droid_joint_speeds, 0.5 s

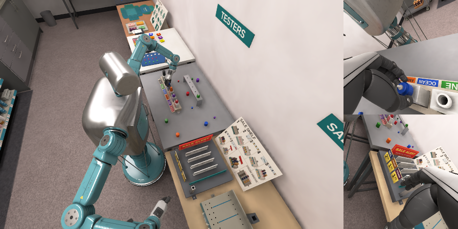R joints 123 115 -113 108 113 -80 -67, 280 -484 188, 0 0 -100, 50 86 0, 96, tips 15 -12 123, 21 106 124, 4 106 125. L joints -19 101 -13 90 -43 74 49, 272 489 98, 0 0 -100, 37 93 0, 27, tips 14 -26 124, 24 -68 125, 6 -68 125. Torso joints 342. Base. Camera 355 -535 1114, -4 56 -83, 100 4 -2

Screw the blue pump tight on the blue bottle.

[0.00, 0.00, 0.00, 0.00, 0.00, 0.00, 0.00, 0.00, 0.000, 0.000, 0.000, 0.000, 0.000, 0.000, 0.000, 0.000, 0.000, 0.84, 0.41, -1.44, 0.49, 1.35, -1.25, 0.32, 0.63, 0.002, 0.001, 0.000, 0.000, 0.000, 0.000, 0.000, 0.000, 0.000, 0.000, 0.000, 0.000, 0.000]
